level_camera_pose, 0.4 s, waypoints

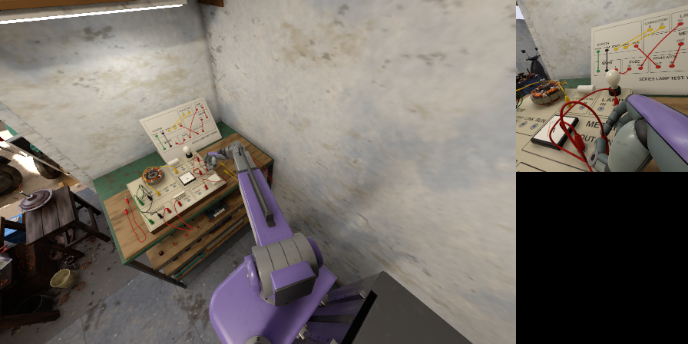R -301 740 662, -55 67 -50, -67 0 74, 0, tips 19 37 104, 19 55 103, 7 33 79, -8 29 71, -17 30 62. Base. Head -42 50. Camera 1673, 0 76 65, 100 0 0
R425685415445567450433500574000t500500500i500500500m500500500r500500500l500500500 B500500500 E500500

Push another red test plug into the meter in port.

R425686415t500513492i502488492m500498494r500498494l500500496
